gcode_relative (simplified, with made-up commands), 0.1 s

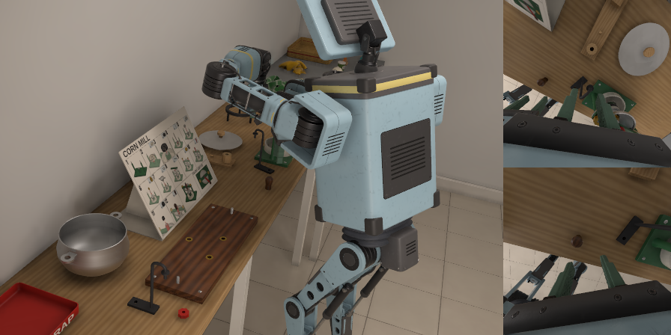R 319 77 123, 0 -1 -100, 86 -50 0, 48. L 494 62 225, 0 -1 -100, 76 -65 0, 34. Base. Camera -941 1368 1020, 65 -60 -47, -64 -76 10

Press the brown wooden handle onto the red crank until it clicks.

T1 G91 G1 X-1.6 Y8.2 Z-7.8 A0.0 B-0.2 C0.4 S48.2
T2 G91 G1 X-2.3 Y20.4 Z0.8 A0.2 B-0.1 C-0.1 S34.5
